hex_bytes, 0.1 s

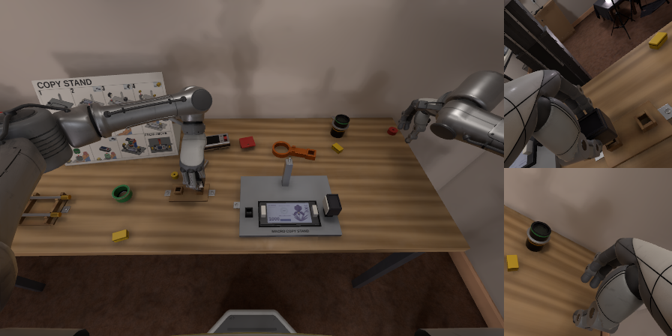R 476 484 521, 0 100 0, 20 0 98, 42, tips 14 22 135, 25 80 135, 7 81 135, -11 44 72. L -180 580 418, 0 100 0, -1 0 100, 34, tips 14 -25 134, 26 -75 136, 7 -75 135, -11 -45 61. Base. Head 0 52. Camera 675, 0 79 62, 100 0 0

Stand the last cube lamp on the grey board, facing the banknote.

8AA8458857ED8178DE9838008008008008008008008008008008008007D77EA7897FF80D798CF9800800800800800800800800800800800800800800800800800
